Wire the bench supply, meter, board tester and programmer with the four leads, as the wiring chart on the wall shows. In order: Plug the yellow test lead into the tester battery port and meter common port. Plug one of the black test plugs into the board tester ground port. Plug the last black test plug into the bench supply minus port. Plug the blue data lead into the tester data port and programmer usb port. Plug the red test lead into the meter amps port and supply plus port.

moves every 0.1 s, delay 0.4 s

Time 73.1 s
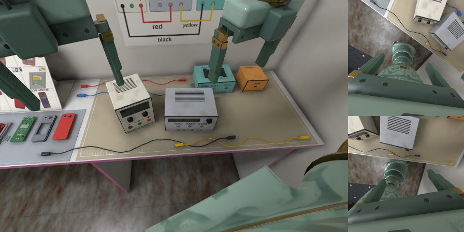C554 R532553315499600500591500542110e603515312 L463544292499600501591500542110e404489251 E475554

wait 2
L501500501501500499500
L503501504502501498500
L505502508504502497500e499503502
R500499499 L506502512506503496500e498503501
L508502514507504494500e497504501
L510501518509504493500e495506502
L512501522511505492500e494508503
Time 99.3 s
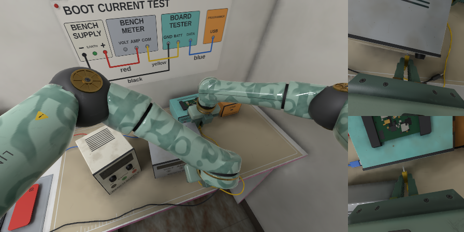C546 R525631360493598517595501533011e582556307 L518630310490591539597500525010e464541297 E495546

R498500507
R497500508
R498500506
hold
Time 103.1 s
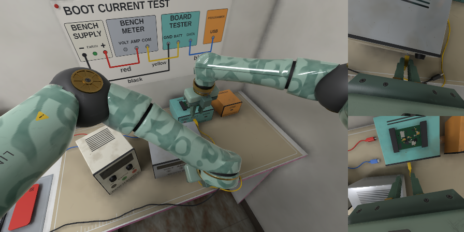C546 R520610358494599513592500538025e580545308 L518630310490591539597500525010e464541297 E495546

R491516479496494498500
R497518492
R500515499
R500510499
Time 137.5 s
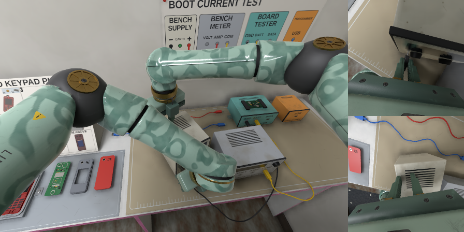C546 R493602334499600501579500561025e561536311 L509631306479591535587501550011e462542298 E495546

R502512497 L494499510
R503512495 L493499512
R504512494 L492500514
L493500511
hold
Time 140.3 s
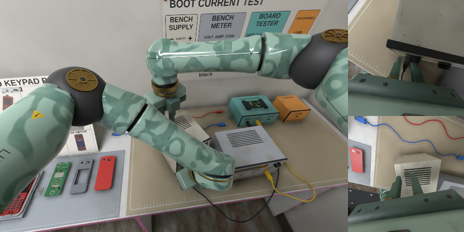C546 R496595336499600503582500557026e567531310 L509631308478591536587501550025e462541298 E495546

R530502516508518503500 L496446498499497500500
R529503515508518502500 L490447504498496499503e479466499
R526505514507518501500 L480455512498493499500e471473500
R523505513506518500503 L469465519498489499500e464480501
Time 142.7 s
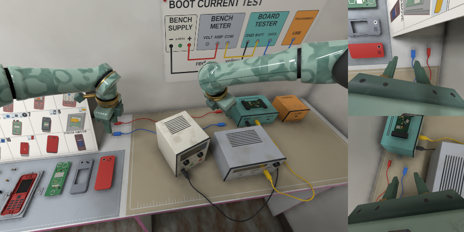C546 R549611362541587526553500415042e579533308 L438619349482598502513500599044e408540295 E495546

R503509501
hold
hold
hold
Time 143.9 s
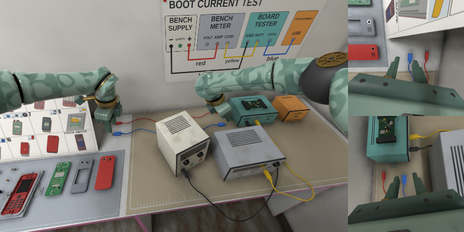C546 R554624366551585516531500405035e569545311 L437625354483599502510500600035e412546296 E495546

R500513499 L500512499
R500506499 L501506500
hold
hold
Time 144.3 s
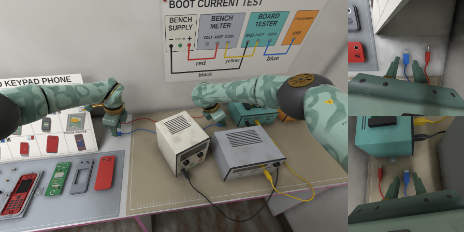C546 R553635368551585516531500405035e565553310 L438635357483599502510500600035e417553297 E495546

R500501500500500500465 L499499500500500500465
hold
hold
hold
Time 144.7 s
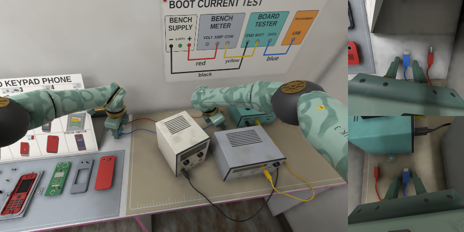C546 R553638369550585516531500405035e564556310 L438639357483599502510500600035e419555297 E495546

hold
hold
R500486499e503486502 L500488500
R500470499 L501475500
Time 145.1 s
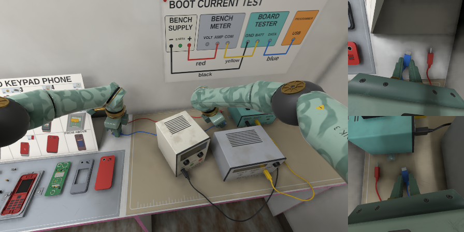C546 R553638369551585516531500405016e564556310 L438639357483599502510500600016e419555297 E495546

R499454498 L501463498
R498447496500501500500 L502456497
R497442495 L503452497
R497442495 L504451496
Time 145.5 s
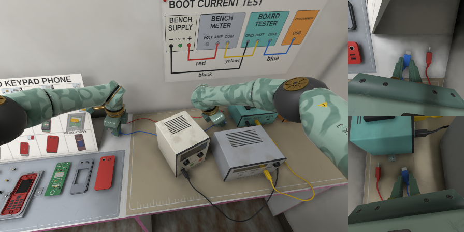C546 R553633368550585517531500405016e565550310 L438634357483599502510500600016e417552297 E495546

R496442494 L504451496
R493443493499498500500 L504451496
R482448491499492500500 L504451496500501501500
R470453489500486500500 L505451496500502501500
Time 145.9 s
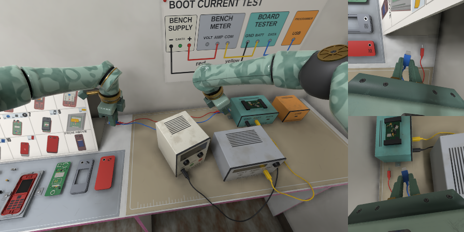C546 R552613367550585517531501405016e570539310 L439617356483599502510500600016e413542297 E495546

R462458487500483499500 L506452496500504500500
R460460486500481499500 L507452496500506500500
R459461486500481500500 L507453496500508500500
R460463486500481501500 L507455496500508500500
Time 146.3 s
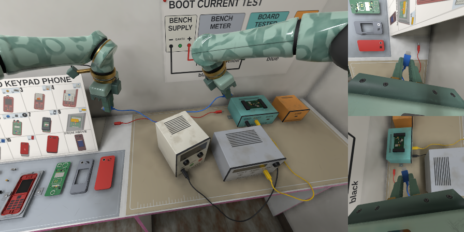C546 R546590364548585520538500408016e573524308 L441596354482598502511500599016e411529295 E495546

R464466487500483500500 L507460496500507500500
R469471489500486500500 L505467497500505500500
R476478492500489500500 L504475498500504500500
R483484494500492500500 L503482498499503500500
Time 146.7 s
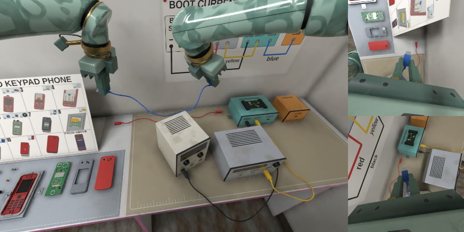C546 R529573358542585533562500422016e569513305 L444576353483598504521499598016e412517292 E495546

R491491497500495500500 L502489499
L501496499
hold
hold
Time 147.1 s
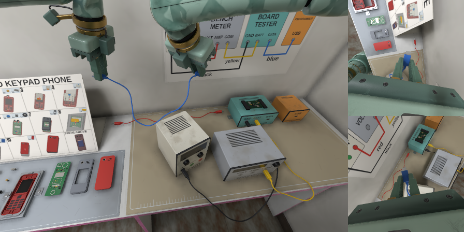C546 R516562353534584541577500436016e564505303 L446563351483598505528500596016e414508290 E495546

R500500499
hold
hold
hold
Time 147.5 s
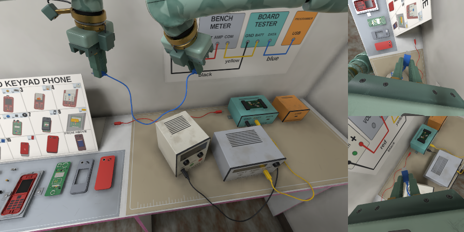C546 R516561353533584542578500438016e564505302 L446562351483598505528500596016e415508289 E495546

B501498497
B503491489
B507481477
B510470464
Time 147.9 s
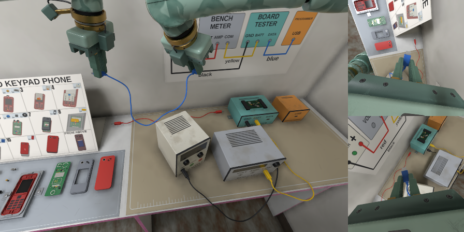C546 R516561353533584542578500438016e564505303 L446562351483598505528500596016e415508289 E495546

B513461453
B515454444
B517448437
B518444432
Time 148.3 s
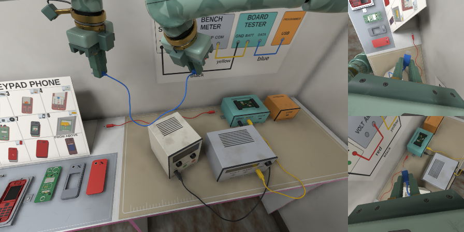C546 R516561353534584542578500438016e562505303 L447562351484599505528500596016e413508288 E495546

B518442429
B518441429
L500499498501500500500 B518442430
B517446435
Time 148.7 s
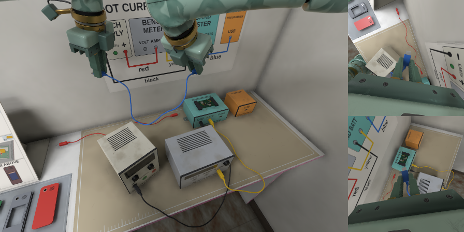C546 R516561353533584542578500438016e559505303 L447562351483598505528500596016e410508286 E495546

B515452442
B513460451
B511469461
B508478473
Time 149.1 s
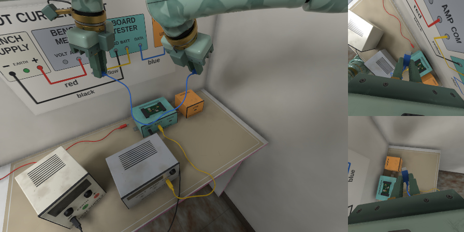C546 R515561353533585542578500438016e558505302 L446562351483598505528500596016e410508286 E495546

B504488485
hold
hold
hold
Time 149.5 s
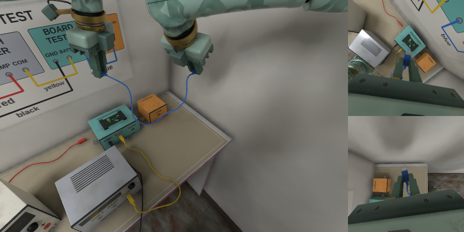C546 R515561353533585542578500438016e561505302 L446562351483598505528500596016e412508288 E495546

hold
L502499500
hold
hold
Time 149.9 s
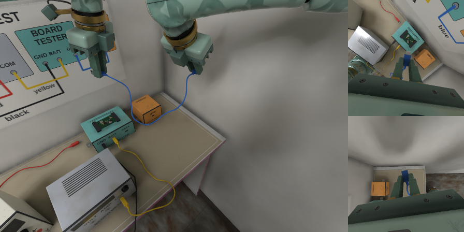C546 R516561353533584542578500438016e564505303 L446562351483598506528499596016e415508290 E495546

hold
hold
hold
hold
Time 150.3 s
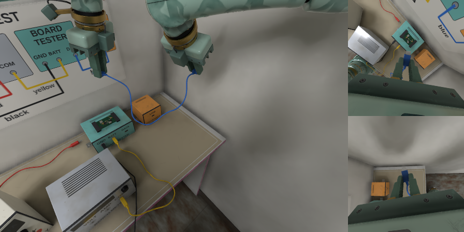C546 R516561353533584542578500438016e564505303 L446562351483598506528499596016e414508289 E495546

R496506501500495500500 L501506498500502500500
R493515503500490500500 L503513497500504500500
R490522504500486500500 L505520496500505500500
R487526505500482500500 L506524496500507500500
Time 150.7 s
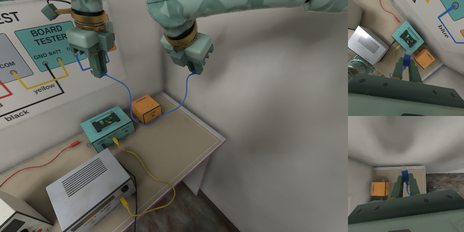C546 R515561353533584542578500438016e564505302 L446562351483598506528499596016e414508289 E495546

R486528505500481500500 L507528495500508500500
R486529505501481500500 L507530494500508500500
R486529505501481501500 L507531494501509500500
R485529505500480501500 L507531494501509499500
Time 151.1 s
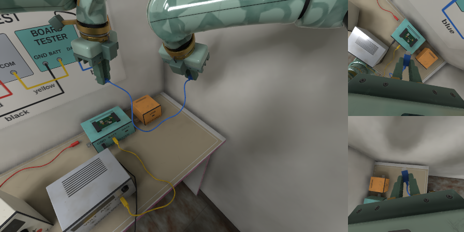C546 R511570355525585547589500454016e566513306 L448570350483598507536500593016e413511290 E495546

R485528504500480500500 L508531494500509499500
R486528504500481500500 L508531494500509500500
R486528504500481500500 L508531494500508500500
R486529504500481501500 L508531494500508500500
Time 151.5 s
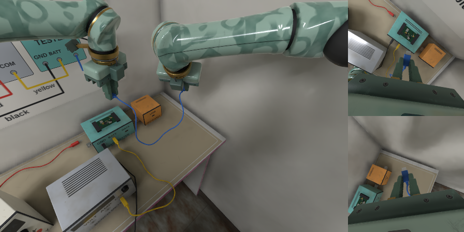C546 R505582358510584553598500481016e569524309 L451583348484598510547499588016e410518292 E495546

R486529503500481501500 L508531495501509500500
R486528503500481500500 L508531494501509500500
R486528503500480500500 L507530494500508500500
R485529503500480501500 L506528495500508500500
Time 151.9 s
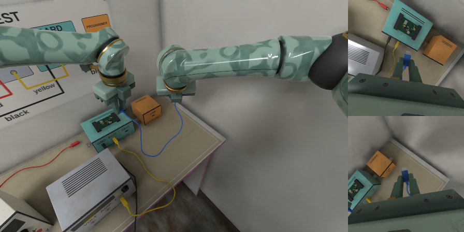C546 R499594360495584553600500509016e570536310 L454597346486598511558499581016e410524294 E495546

R486528504500481501500 L506525495500508500500
R486527503500482500500 L506522495500507499500
R488524502500483500500 L505519496501505499500
R489521501500486501500 L504516497501504500500
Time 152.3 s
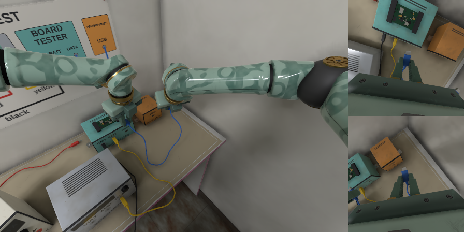C546 R493607361480584550593500537016e571547310 L458610344487598514568499573016e411532295 E495546

R492516501501489501500 L503513498500504500500
R495511501501492500500 L502510498500503500500
R497505500500496500500 L501505498
R499501499
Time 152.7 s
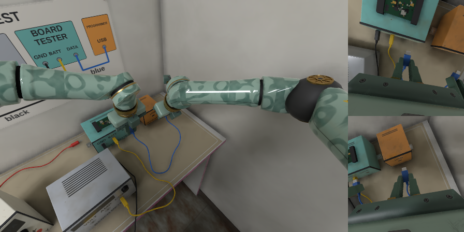C546 R488616363469584544582500557016e570553310 L460618342489598515573498568016e412536296 E495546

hold
hold
R497507503 L498507503
R494514507 L495515506500501500500
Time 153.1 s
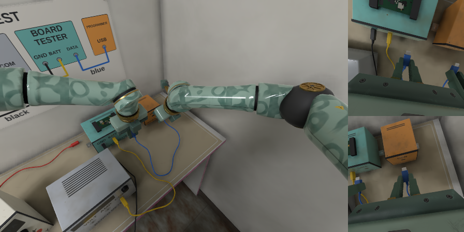C546 R486621363465584542576500565016e568557309 L460622342489598516576498565016e412538296 E495546

R492517509 L493517507
R492514510 L493514508
R493510508 L494510508
R494506506 L495506506
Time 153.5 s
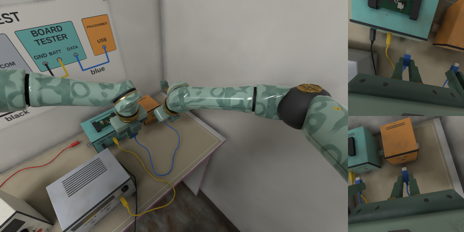C546 R485623364465584541576500565016e567558309 L460624343489598515576498565016e412539297 E495546

L496502503
R499500501500499500500 L498500501
hold
R500499499500500500500
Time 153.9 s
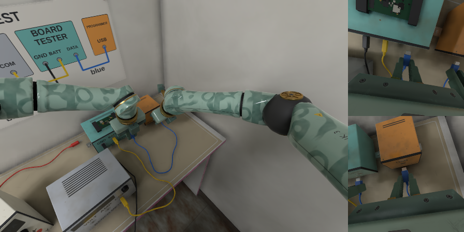C546 R482628368465584541576500564016e561562308 L457629346489598516576498565016e413543297 E495546

hold
hold
R498502502 L499502501
R497504503 L497504503
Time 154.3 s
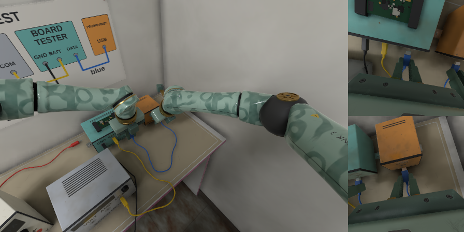C546 R481629369465584541576500565016e559562308 L456630347489598516576498565016e413544297 E495546

R496503503 L496503503
R496501503 L496501503
R497499504 L496499503
R496499504 L496499504
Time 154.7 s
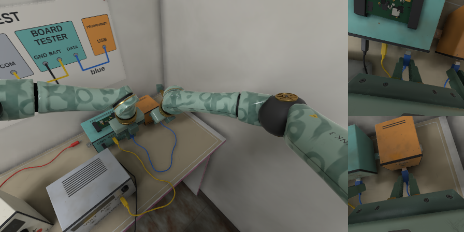C546 R481629369465584541576500565016e558563308 L456631348489598516576498565016e413544297 E495546

R495499506500500500500 L495500505
R495499506 L495500506
hold
R496500505 L496500505
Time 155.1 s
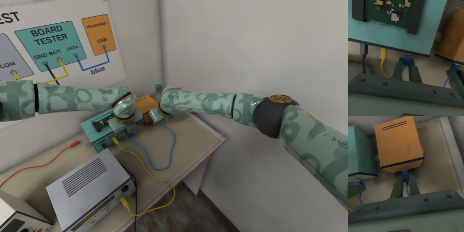C546 R479630371465584541576500565016e556564308 L454631349489598515576498565016e413545297 E495546

L496500504501500501500
hold
L496500504
L495500506
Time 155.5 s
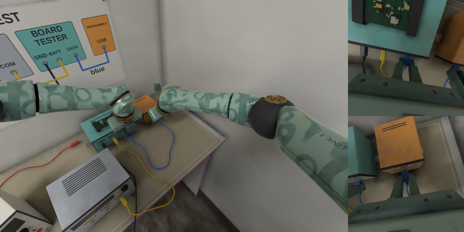C546 R478630372465585540576500565016e553564308 L453631350490598515576498565016e413546297 E495546

L493499508
L491499510
L489499512
hold
L491500510
hold
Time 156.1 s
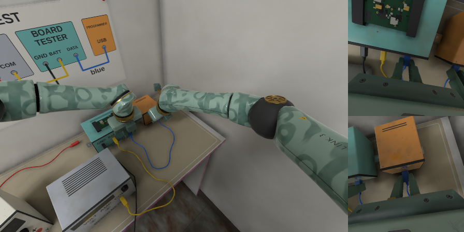C546 R478630372465585540576500565016e552564308 L453631351490598514576499565016e413546297 E495546

L491500509
L494500506
L497500503
L498500501
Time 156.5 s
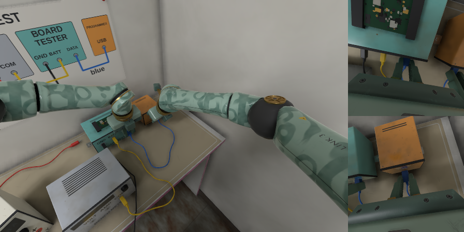C546 R478630372465585540576500565016e552564308 L452631351490599513576499565016e413546298 E495546

L500500500
L500499499
hold
hold
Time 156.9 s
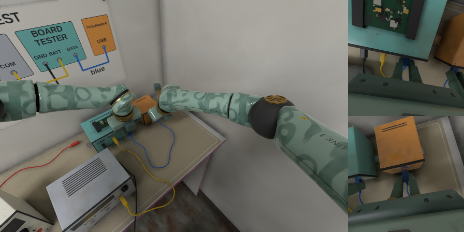C546 R478630372465585540576500565016e553564308 L453631351490598515576498565016e413546297 E495546

hold
R495500505
R494500507
R492500509
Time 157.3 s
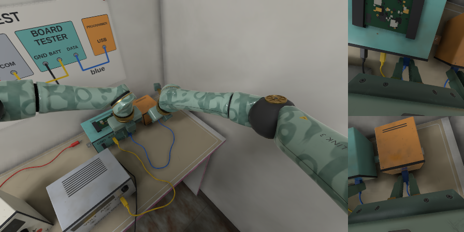C546 R478630372465585540576500565016e553564308 L453631351489598516576498565016e413545297 E495546

R491500511
R491500511
L501499499
hold
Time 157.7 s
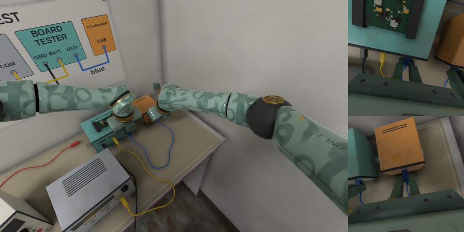C546 R478630373466585540576500565016e551564308 L453631351489598516576498565016e413546297 E495546

R492500510
R494500507
R497500504e504497502
R498500502
R499500500
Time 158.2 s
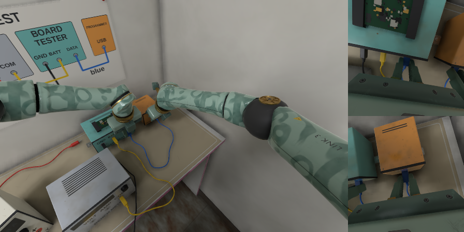C546 R477630373467586538576500565016e549564308 L452631351489598516576498565016e413546297 E495546

hold
hold
R499499500500500500514 L499499499500500500514
hold
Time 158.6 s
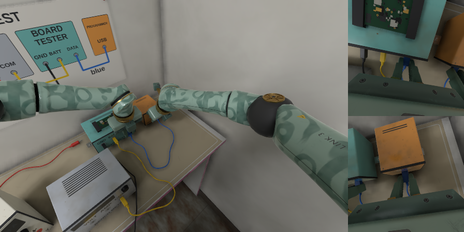C546 R478630372465585540576500565016e552563308 L453631350489598516576498565016e413545297 E495546

hold
R500500500
R501499499 L501498500
R505491494 L500489500
